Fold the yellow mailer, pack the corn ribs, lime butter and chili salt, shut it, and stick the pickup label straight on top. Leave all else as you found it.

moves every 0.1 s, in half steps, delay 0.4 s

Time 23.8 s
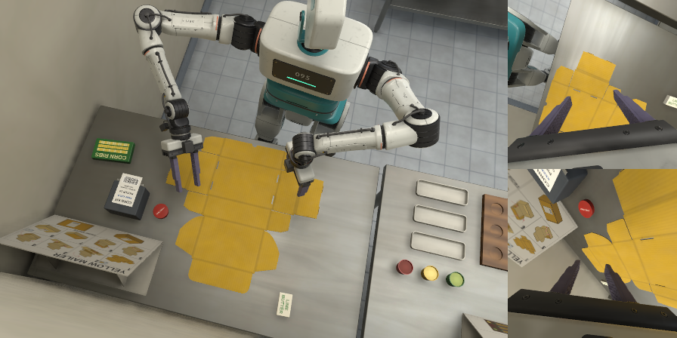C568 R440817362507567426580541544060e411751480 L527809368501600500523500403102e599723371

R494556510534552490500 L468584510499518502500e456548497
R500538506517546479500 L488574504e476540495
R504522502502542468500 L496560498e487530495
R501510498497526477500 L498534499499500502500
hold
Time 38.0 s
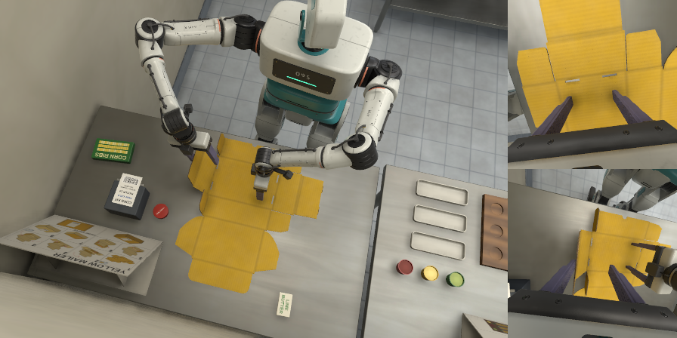C568 R454817388520598495595479476081e415744462 L504853377500600500476500403097e569749367

R421498517501500503500e487506538
R428486516500498504500e491500533 L501522503
R465476507500484504500e500492511 L499496502
R503474497500466506503 L501470498500496500494
R526492494497450507500 L507452483500478500500
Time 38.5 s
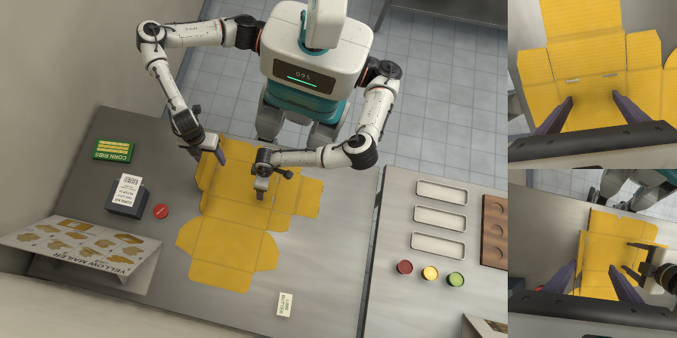C568 R456816388518598495595481477080e416744460 L504853377500600500476500403097e569749367

R535514493496440509505 L517454470500458500487e524466499
R535530493496434509500 L518470462500446500500e524470499
R534530492496434509500 L522482457500440500494
R535528495497434507500 L525486456500438500500
R535528495497434507504e514502467 L525488456500438500494
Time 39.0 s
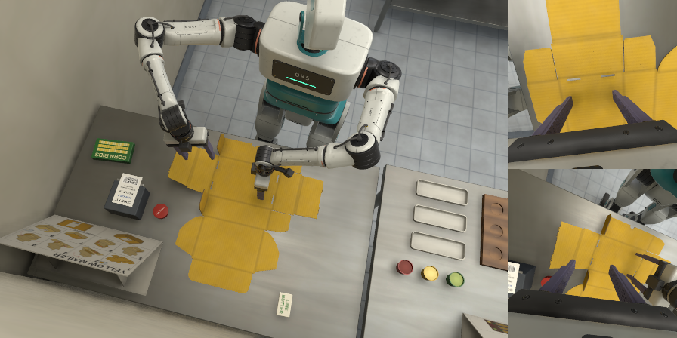C568 R450811389515599498599486501083e416743461 L505847375500600500483500401097e571746367

R535534493496434509500e515502465 L525490456497440501500
R534540492496436509500e514506467 L525494454497440503495
R530550495496444505500 L525500454495440507500
R526558495497454503504 L528506453492440510496e542500492
R519564495498466504500 L528512453490440513500e551512486
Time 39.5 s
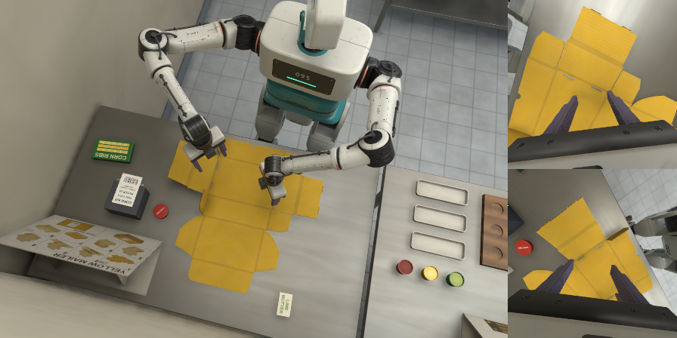C568 R460819387506600502579494561089e419744451 L511841364500600500539500408072e579740366

R512566496499476502500 L528518453488442514497e548518488
R510566498498480499500 L527520455486446514500e541522489
R507566499498482499503 L522516462488452512500e535514493
R507562499500484500500 L514510478494472508500e519506497
R507558499500486500500 Le504500500
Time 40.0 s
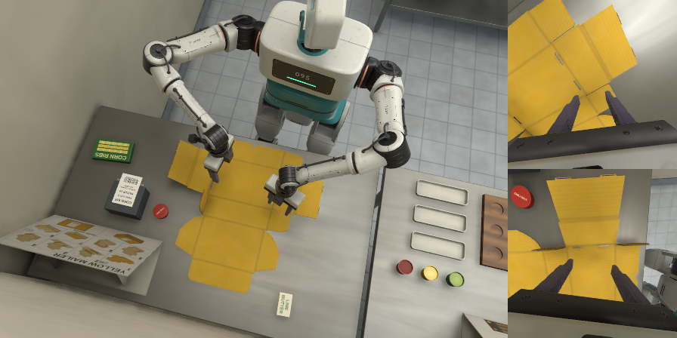C568 R467833386500600500541500591093e422748443 L519842351494600492584501445063e589739364

R503548497
R500538500 L498498499498500499500
R500526500
R499526502500500500500
L499504497
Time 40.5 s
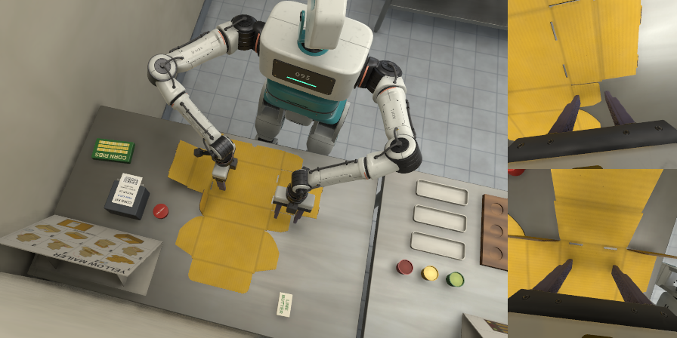C568 R470851385500600500525500597096e424756438 L524845343489598482597506476060e597743363

hold
hold
hold
L498502495
hold
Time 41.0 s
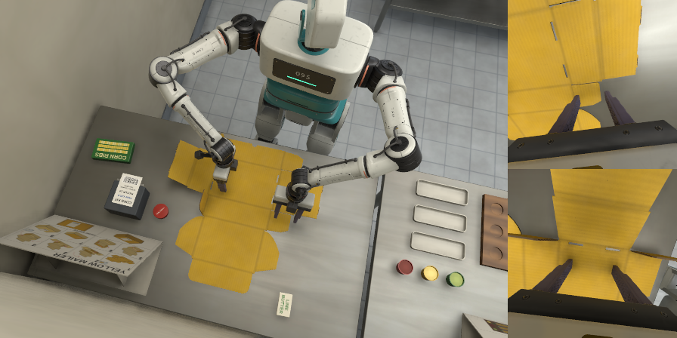C568 R470853385500600500524500597097e424758437 L524845343489598481597506476060e596742363

hold
hold
L499520497e505524493
L499536497e506540490
L501542498e501536492
L499536497
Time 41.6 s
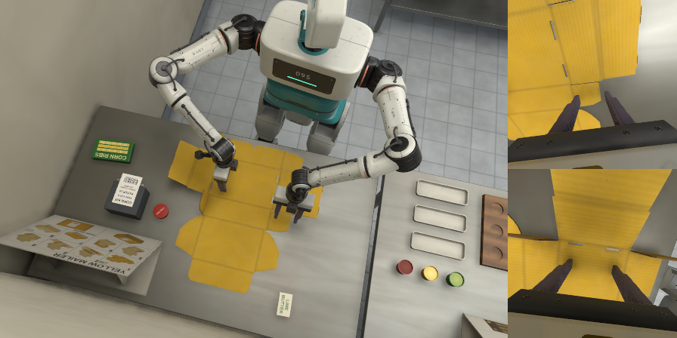C568 R470853385500600500524500597097e424758437 L524845343489598481597506476060e596742363

L487522501
L477506503
L477498503501500507500
L487488501504500512500
L494476498504500517500
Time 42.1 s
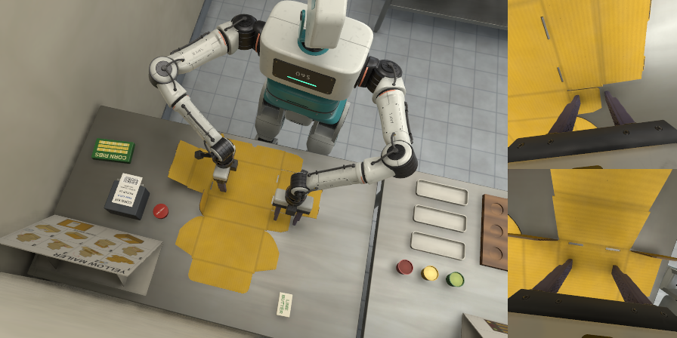C568 R470853385500600500524500597097e424758437 L524853343490598481597505476060e596750361

L492470499505502519500
L487462501506502522500
L480456502506500522500
L465452505505500519500e522486505
L453450509505500515500e498482504
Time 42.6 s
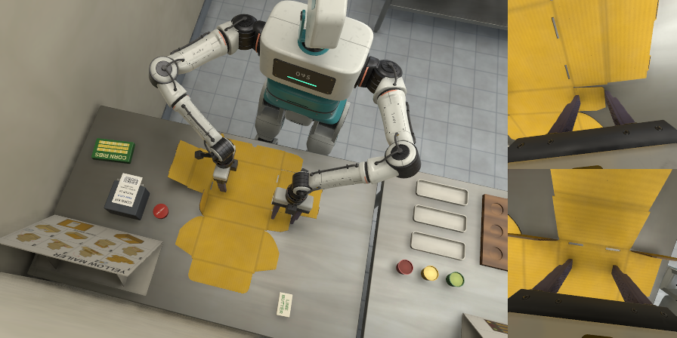C568 R470853385500600500524500597097e424758437 L521849344482597483596514477060e599750361

L436458513502502510500e476486501
L424474516e451492499
L417498518e434502498
L417522518e429514499
L427546515501500503500e431526500
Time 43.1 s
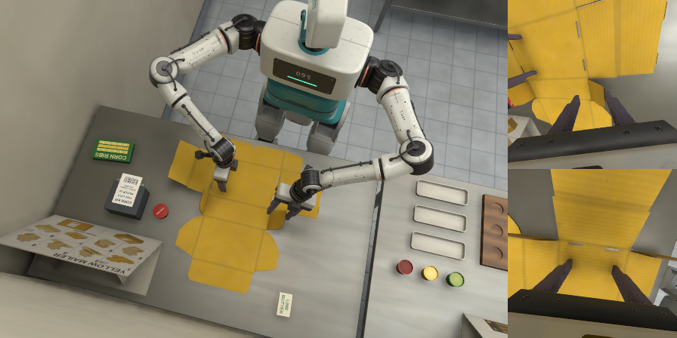C568 R470853385499600500524500597097e424758437 L515836345468594486593529478061e607747362

L439564512e439536501
L447552508500500504500e454532502
L465548507e464528503
L477544503
L487540501
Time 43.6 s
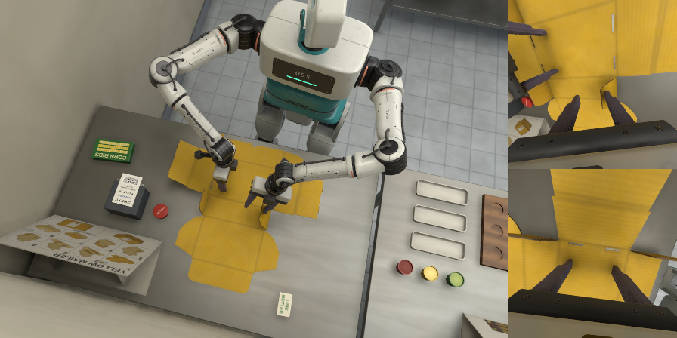C568 R470853385500600500524500597097e424758437 L495837350467594487593529477060e589747362

L492524499
L496508498
L496480498
L499450502
L514440512505500498500
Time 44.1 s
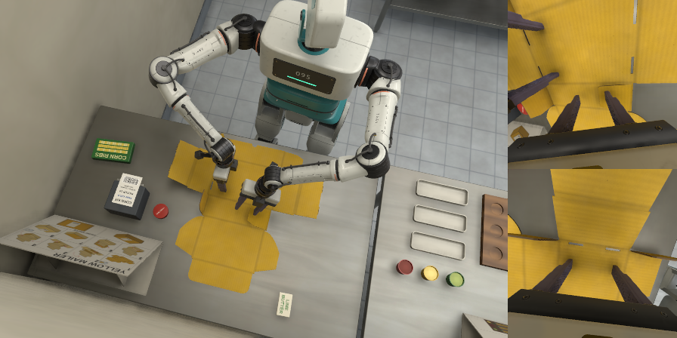C568 R470853385500600500524500597097e424758437 L488848352466593487593530477060e579755363

L532454526509502493500e525462502
L554480542514504486500
L570502555516504483500
L577510560518504482500
L578512563521504481500
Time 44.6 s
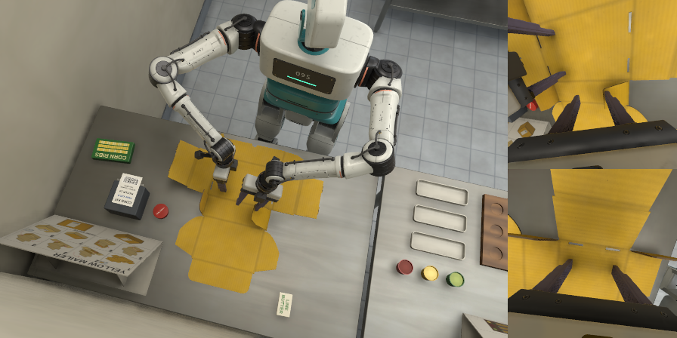C568 R470853385500600500524500597097e424758437 L490838354468594489593529478060e582751363

L578512563519504480500e527496498
L578512563519504480500e529494499
L579512561519504480500e527500498
L577514560518504482500e527506498
L571518560515504485500e527506498
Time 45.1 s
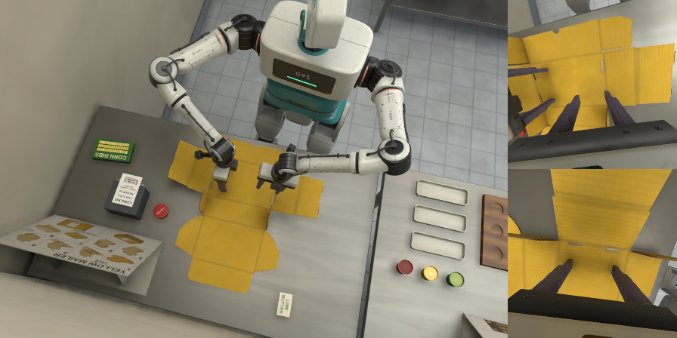C568 R470853385500600500524500597097e424758437 L510838371482598505596518478060e592747362

L561524558511502489500e522506498
L547524550
L534522538
L518514518
L505506504
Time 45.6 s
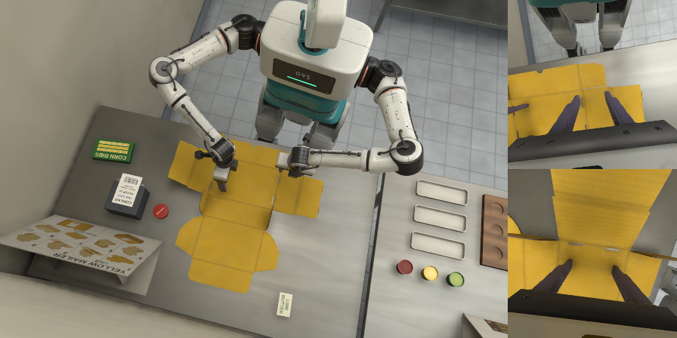C568 R470853385500600500524500597097e424758437 L531841388498598520597507476060e600746362

hold
hold
L498518499
L498536499
L498540499
L496536500
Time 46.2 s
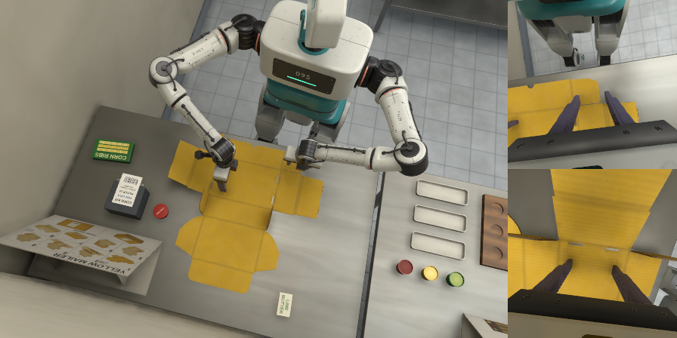C568 R470853385500600500524500597097e424758437 L538845395499598521597506476060e603747361

L486522503
L477506503
L477498503503502508500
L487486501504502512500
L494476500505500515500e545490501
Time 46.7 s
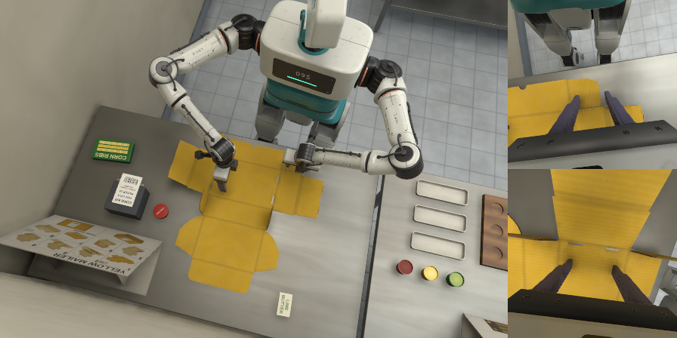C568 R470853385500600500524500597097e424758437 L537853396499598521597506476060e601752360

L492470499505500519500e545488506
L487462501506500522500
L481456503508500523500
L467452506507500520500
L453450509505500515500
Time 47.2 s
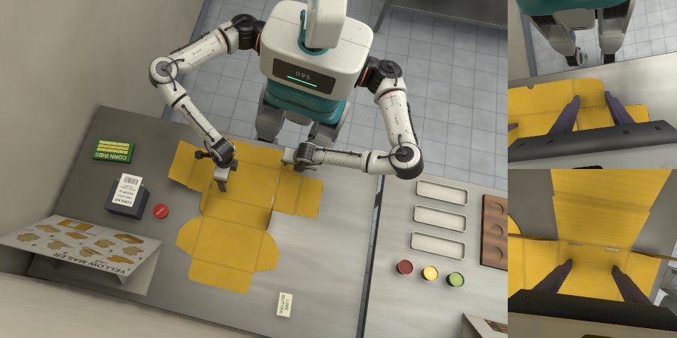C568 R470853385500600500524500597097e424758437 L535850396494597523596512476060e603752361

L438458513502500510500
L426474517
L416496519e424496495
L414520519
L424546516
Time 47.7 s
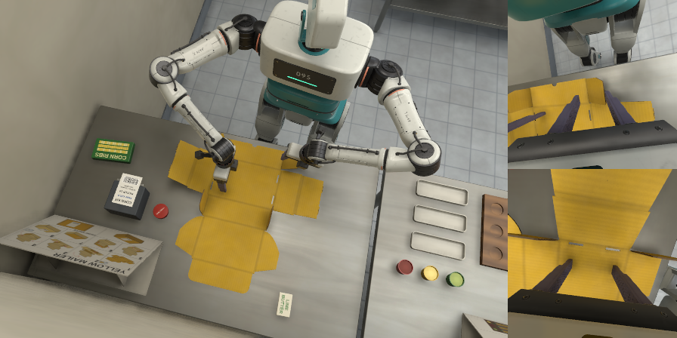C568 R470853385499600500524500597097e424758437 L530838398478594527593528477061e612749362

L438562513
L448552511
L465546507
L477544503
L485538500e480518502
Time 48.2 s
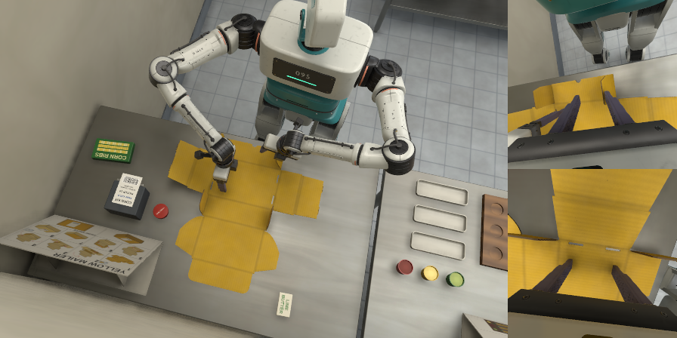C568 R470853385500600500524500597097e424758437 L510836403478594527593528477060e592748361

L492522499e488508502
L496508498e500500500
L496480498e506488500
L498450495e514470502
L507438479496500500500e523460501
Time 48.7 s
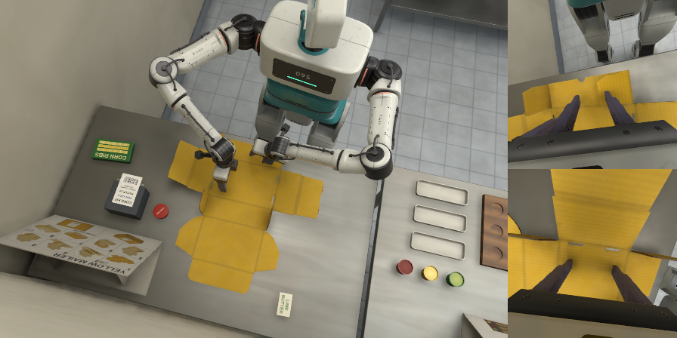C568 R470853385500600500524500597097e424758437 L501848405477593527593530477060e582756362

L516448461491498496505e525462502
L529472436486496492500e527466503
L538492418482498491509e530474501
L545504408480496490500e530478501
L547506411480496490511
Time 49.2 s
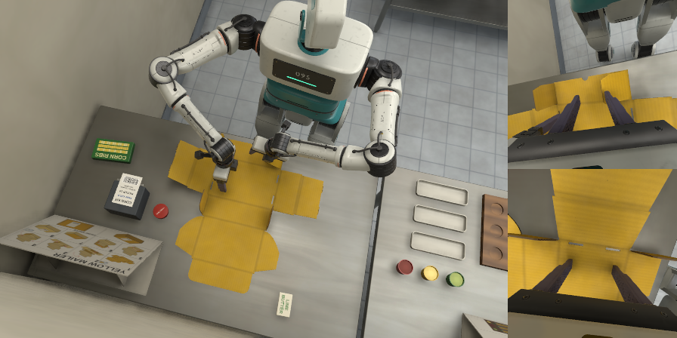C568 R470853385500600500524500597097e424758437 L502839403476594525593530477060e584750362

L558508422483498489500
L571512434487498490503
L583516450493498491500e558494502
L590518461497500492503e565496505
L590520466499500493500
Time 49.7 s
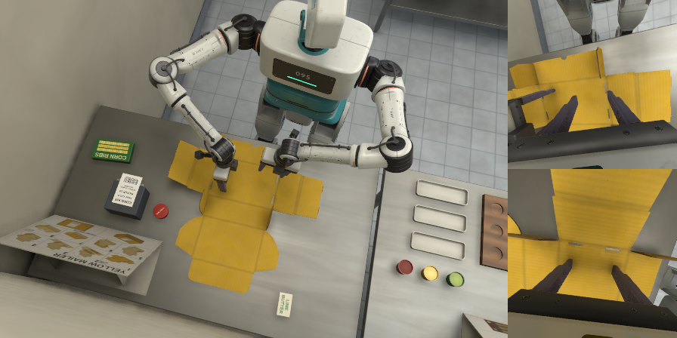C568 R470853385500600500524500597097e424758437 L513835382484598509595518476072e593743363

L590522470499500493500
L583526472499500493500
L569530474499500493500
L539540484
L511548494500500496503e499536491
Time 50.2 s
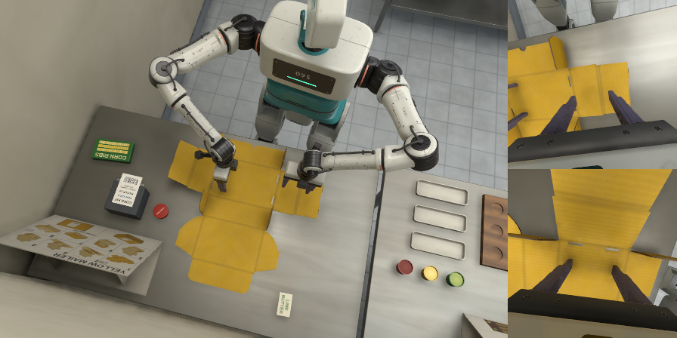C568 R470853385500600500524500597097e424758437 L536839369491600502597510476078e611742364

L499548497
L494540500
L484524502
L477506503
L477498503
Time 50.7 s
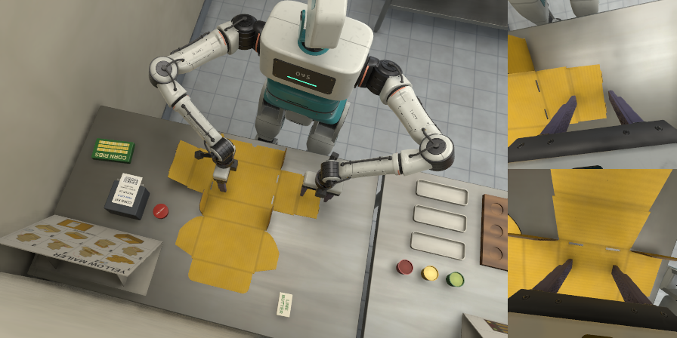C568 R470853385500600500524500597097e424758437 L551849364495600501597505476078e622749364

L488490502502500505500
L494482500
L496482498502500505497
L506502496
L513522495
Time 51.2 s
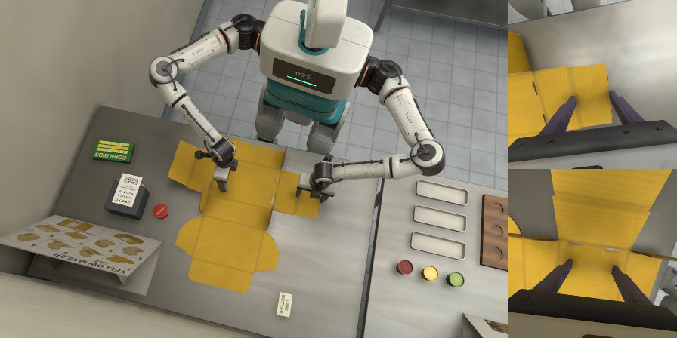C568 R470853385500600500524500597097e424758437 L548853365497600501597503476081e617752363

L503520497
L487506501
L484504502
hold
hold
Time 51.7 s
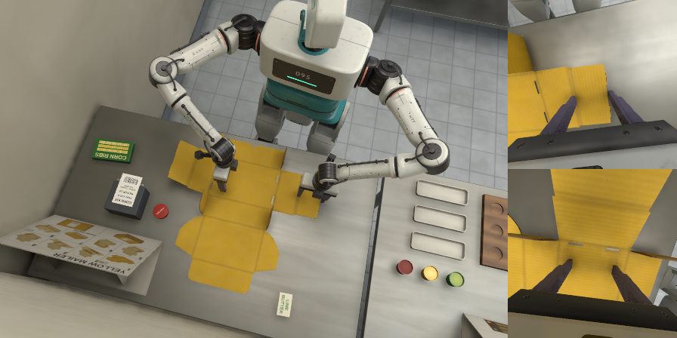C568 R470853385500600500524500597097e424758437 L549853365494600502597507476079e621752364

L492492499502500505500
L489480500502500510500
L487468501502500510500e520484508
L486464503502500510500e518482509
L482462501502500510500
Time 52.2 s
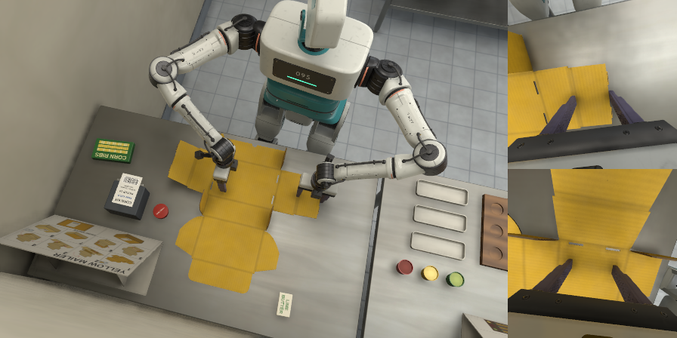C568 R470853385500600500524500597097e424758437 L548853365494600501597506476079e619752363

L480458502502500512500
L477454503504500512500
L477452503504500512500
L472450506504500512500
L465448507503500514500
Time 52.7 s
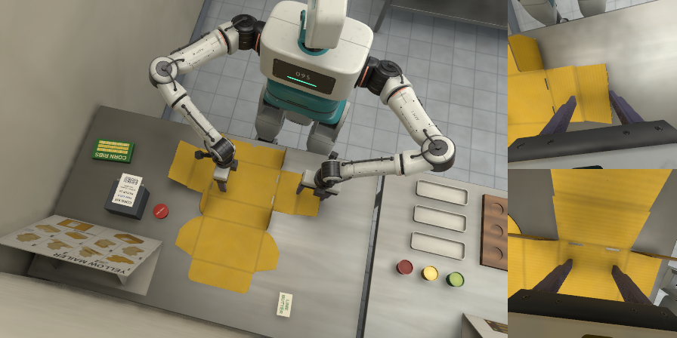C568 R470853385500600500524500597097e424758437 L547845365488599503596512476080e624749365

L458446508504500512500e492480503
L453448509
L448454511
L443460513499500497500
L436468513498500495500
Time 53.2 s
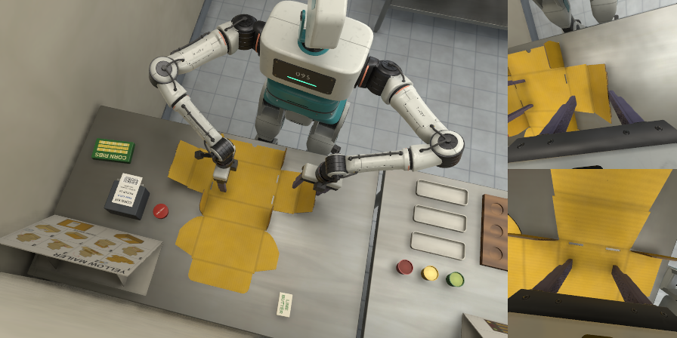C568 R470853385500600500524500597097e424758437 L541831367478597505595523477079e628746367

L434476514500500496500
L436482513501500498500e430478497
L441490512501500498500
L446494510
L458496507
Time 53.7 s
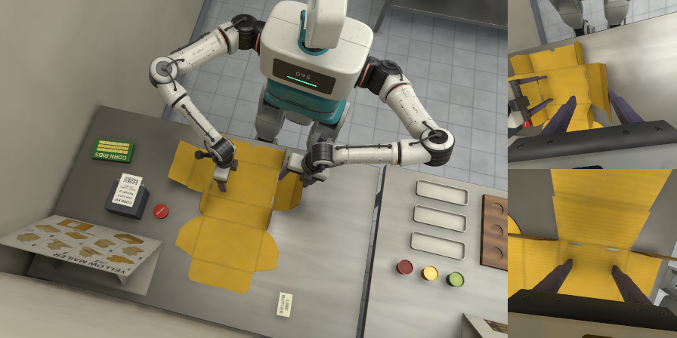C568 R470853385500600500524500597097e424758437 L527819371478597505595522477079e615739366

L504502495498502499500
R501522503 L553506483499500497500
R510500502499500497500 L575500477499500497500
R526480500499500493500 L570488482500502496494e567494510
R555476488496500483500 L545472501498516495500e538484512
